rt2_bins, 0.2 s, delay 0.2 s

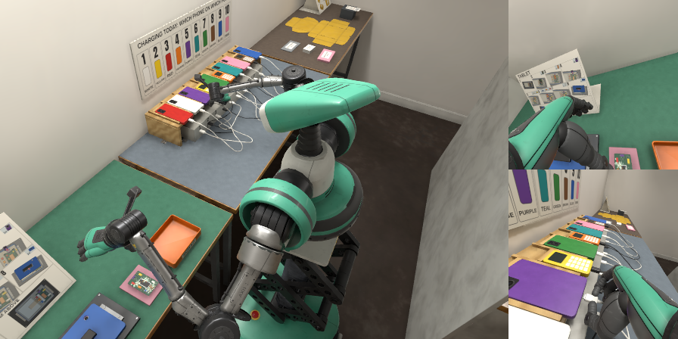R 635 -420 113, 43 -10 -90, -9 -99 7, 2, tips 17 34 107, 18 57 108, 7 45 62, -11 43 55, -22 42 51. L 435 428 203, 7 -16 -98, -91 -42 0, 96, tips 15 12 123, 21 -106 124, 4 -106 125, -13 -107 122, -28 -104 102. Base. Camera -83 686 1014, 28 -64 -72, -89 -45 6

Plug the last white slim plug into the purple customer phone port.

0 128 128 128 128 128 128 255 129 129 127 129 127 127 128 128 128 128 128 128 128 128 128 128 128 128 128 128 128 0 128 128 128 128 128 128 128 128 128 128 128 128 128 128 128 128 128 128
